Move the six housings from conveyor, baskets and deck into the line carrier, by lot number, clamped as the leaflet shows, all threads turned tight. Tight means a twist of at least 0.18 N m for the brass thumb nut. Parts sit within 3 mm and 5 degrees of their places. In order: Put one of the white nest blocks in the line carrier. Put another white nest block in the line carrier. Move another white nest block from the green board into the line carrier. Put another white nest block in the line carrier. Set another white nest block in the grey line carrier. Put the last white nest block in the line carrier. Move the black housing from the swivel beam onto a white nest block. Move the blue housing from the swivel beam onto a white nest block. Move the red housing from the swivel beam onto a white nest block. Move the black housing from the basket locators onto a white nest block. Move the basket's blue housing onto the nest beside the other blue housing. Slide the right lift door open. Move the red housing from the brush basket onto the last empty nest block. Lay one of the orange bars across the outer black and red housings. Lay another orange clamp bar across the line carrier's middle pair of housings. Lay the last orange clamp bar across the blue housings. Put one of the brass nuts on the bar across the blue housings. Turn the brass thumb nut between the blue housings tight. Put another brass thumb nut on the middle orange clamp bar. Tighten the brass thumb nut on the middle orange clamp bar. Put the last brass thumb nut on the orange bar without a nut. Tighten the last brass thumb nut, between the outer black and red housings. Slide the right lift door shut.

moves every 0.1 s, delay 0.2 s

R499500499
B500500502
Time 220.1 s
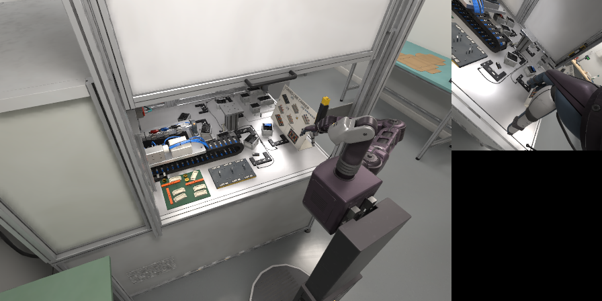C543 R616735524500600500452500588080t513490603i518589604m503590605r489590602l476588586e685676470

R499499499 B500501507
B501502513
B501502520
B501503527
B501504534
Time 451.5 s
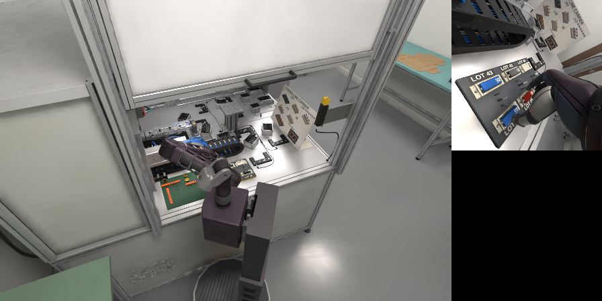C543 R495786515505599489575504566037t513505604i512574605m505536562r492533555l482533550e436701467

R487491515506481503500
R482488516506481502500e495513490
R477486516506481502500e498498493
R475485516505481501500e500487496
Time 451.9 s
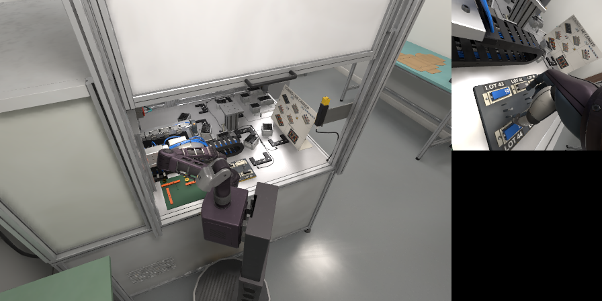C543 R490783521502600497556501583037t513505604i512574605m505536562r492533555l482533550e432712462

R474484517505481501500e502482499
R475484517506482501500e503485501
R476484517506482501500
R477483516505482501500
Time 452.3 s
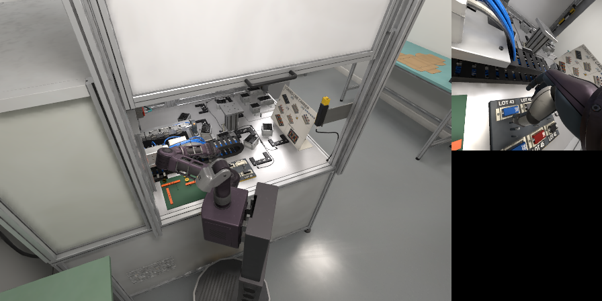C543 R480777528501600505532495595037t513505604i512574605m505536562r492533555l482533550e431709460

R483473510502483501500
R491460503499484500500
R500452497496488500500
R505451492494491499500e518449497
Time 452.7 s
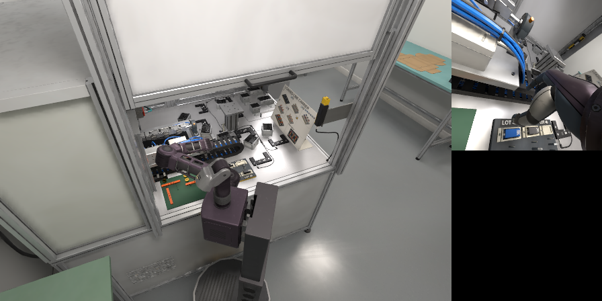C543 R471766534498600509505491599037t513505604i512574605m505536562r492533555l482533550e433702460

R507458492495494499500e520451496
R506467493496495499500e521457495
R504480495e516471497
hold
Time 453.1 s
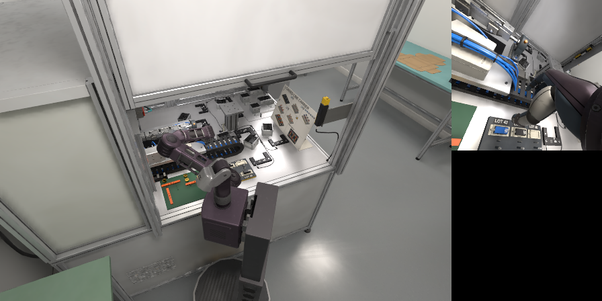C543 R473749532498600502495498600037t513505604i512574605m505536562r492533555l482533550e440683458

R500498499
hold
hold
hold
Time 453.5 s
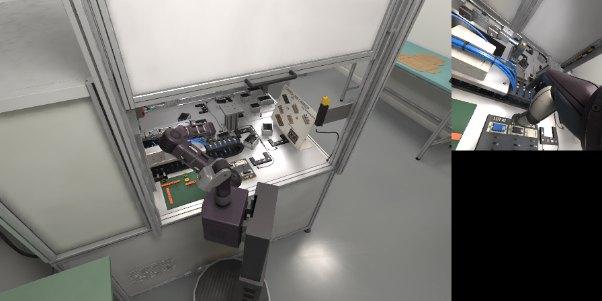C543 R474747531499600501494499600037t513505604i512574605m505536562r492533555l482533550e442679457

hold
hold
R499500498
hold
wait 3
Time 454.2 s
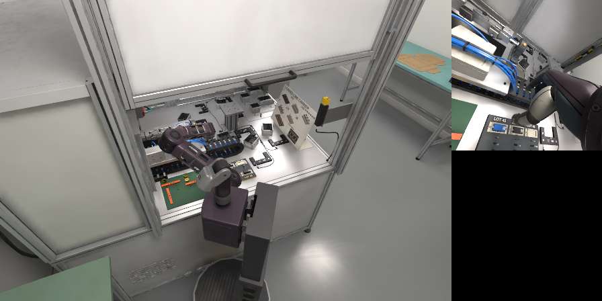C543 R474747531499600501494499600037t513505604i512574605m505536562r492533555l482533550e442679457

B498500502
B494501504
R501499499 B491502507
B487502509
B484503512
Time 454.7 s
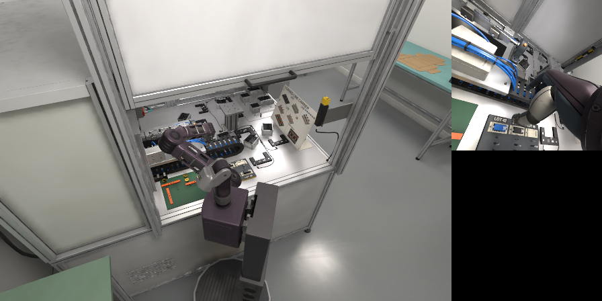C543 R474747530499600501493499600037t513505604i512574605m505536562r492533555l482533550e443679455

B480503514
B477504517
B474504519
B471505522
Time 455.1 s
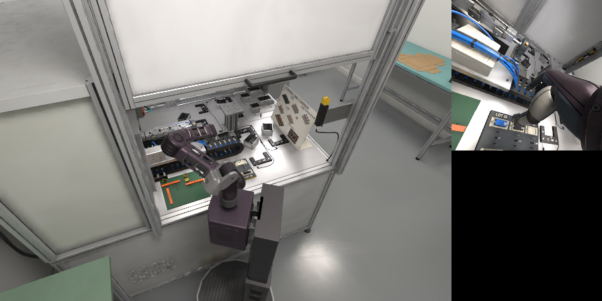C543 R475747526499600501489499599037t513505604i512574605m505536562r492533555l482533550e448679449

B468505524
B464506527
B461506528
B458506530
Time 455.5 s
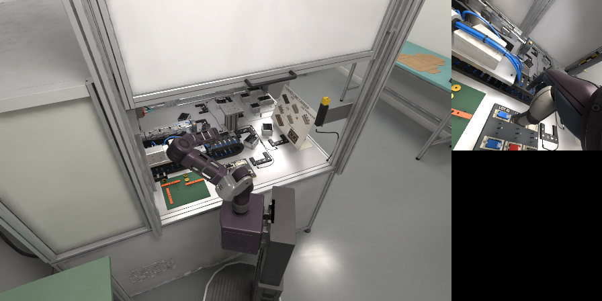C543 R478747517499600501482499598037t513505604i512574605m505536562r492533555l482533550e457679439

B455506533
B453507535
B450507537
B448507539
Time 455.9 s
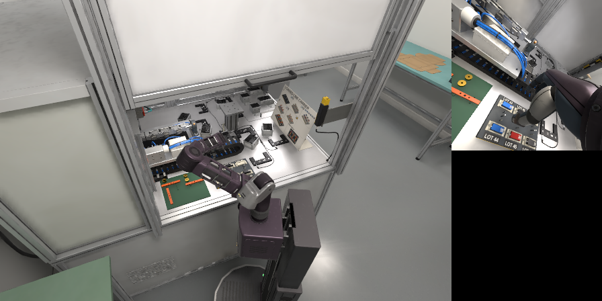C543 R484747506498600501473499596037t513505604i512574605m505536562r492533555l482533550e471679426

B445508540
B442508542
B440508545
B439508545
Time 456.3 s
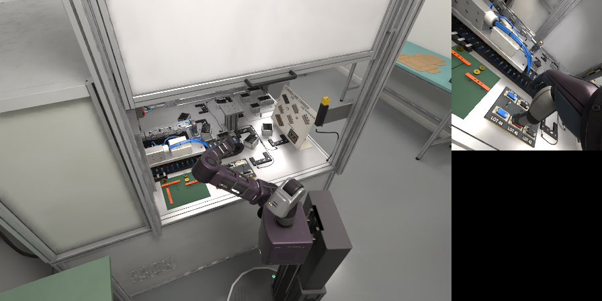C543 R492747494499600501462499592037t513505604i512574605m505536562r492533555l482533550e490679411

B436509547
B434509548
B434509549
B432509550
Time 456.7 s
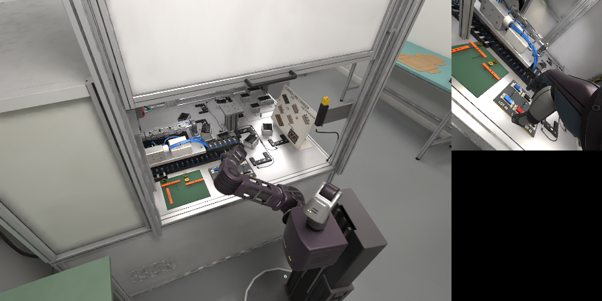C543 R504747480498600501449499586037t513505604i512574605m505536562r492533555l482533550e513679398

B431509551
B427509553
B428509553
B427510554
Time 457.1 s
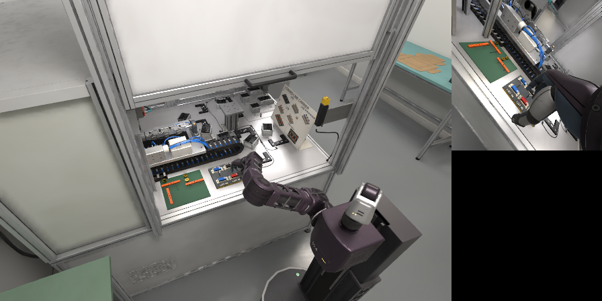C543 R519747467498600500436499577037t513505604i512574605m505536562r492533555l482533550e541679387

B426510555
B426509554
B425509555
B425510555
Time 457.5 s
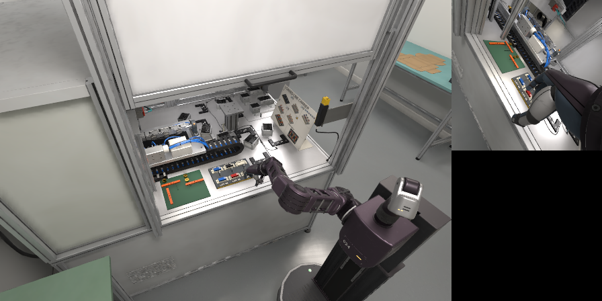C543 R535747457498600500426498567037t513505604i512574605m505536562r492533555l482533550e564679382

B425510555
B426509555
B425509556
B425510555
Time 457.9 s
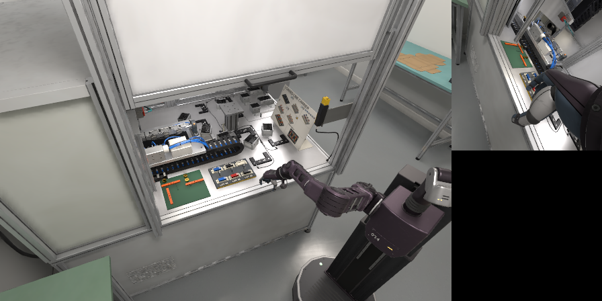C543 R557747447498600500414498552037t513505604i512574605m505536562r492533555l482533550e604679380

B426510554
B428509553
B429509553
B428509553
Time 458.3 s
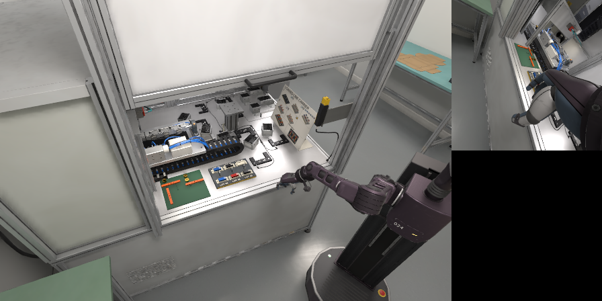C543 R576747443498600499408499538037t513505604i512574605m505536562r492533555l482533550e628679382

B431509550
B432509550
B433509549
B435509547
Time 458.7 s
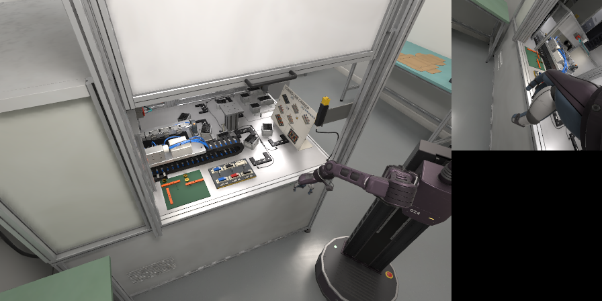C543 R598747442498600499402499521037t513505604i512574605m505536562r492533555l482533550e664679392

B437509547
B439508546
B440508544
B443508542
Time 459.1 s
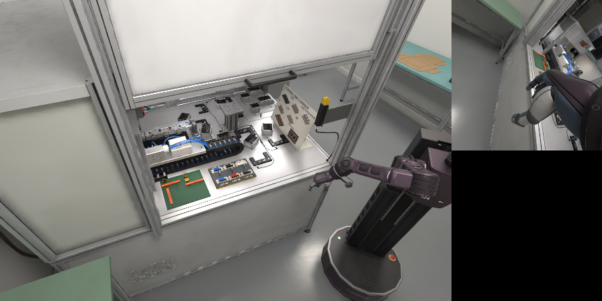C543 R617747443498600499400499507037t513505604i512574605m505536562r492533555l482533550e689679404

B446508540
B448507538
B450507536
B453507535
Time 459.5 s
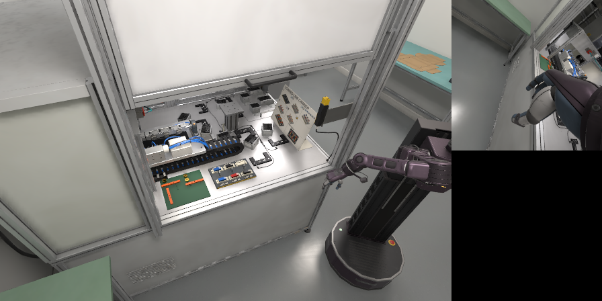C543 R633747447499600499400499494037t513505604i512574605m505536562r492533555l482533550e709679417

B456507533
B459506531
B461506528
B464505526
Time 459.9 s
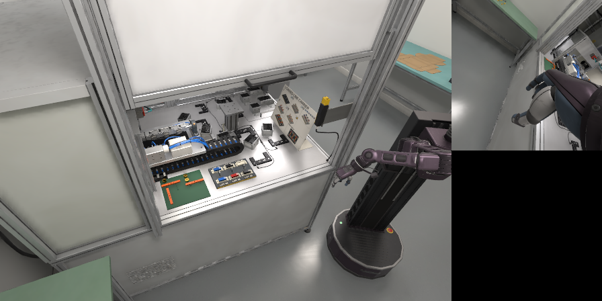C543 R644747452499600498401499485037t513505604i512574605m505536562r492533555l482533550e720679426

B468505524
B471505522
B475504518
B478503516
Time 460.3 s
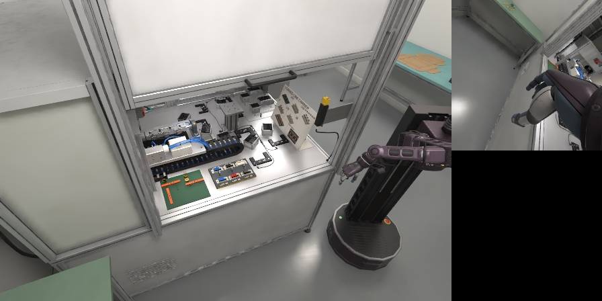C543 R653747456499600498403499477037t513505604i512574605m505536562r492533555l482533550e731679437

B481503514
B484503512
B488502509
B491502506
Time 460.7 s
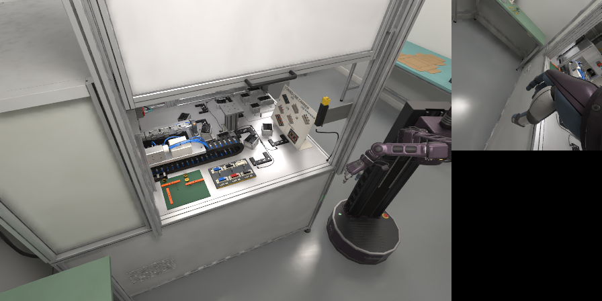C543 R659747459499600498404499471037t513505604i512574605m505536562r492533555l482533550e739679446

B495501504
hold
B498501502
B495504504
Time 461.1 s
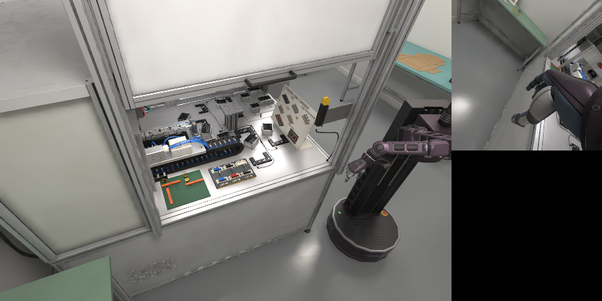C543 R661747460499600498405498470037t513505604i512574605m505536562r492533555l482533550e741679448

B491506506
R503498503500500500500 B488509509
B484511512
B481514515
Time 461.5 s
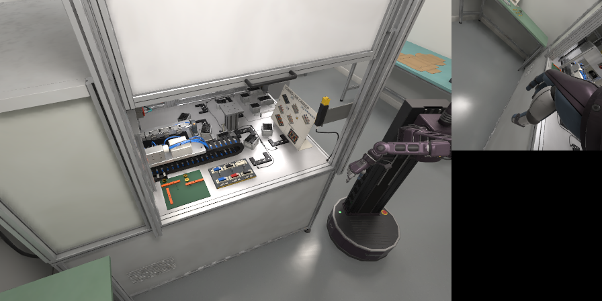C543 R664747461499600499405499468037t513505604i512574605m505536562r492533555l482533550e745679450

B478516517
B475518519
B471519521
B468522524
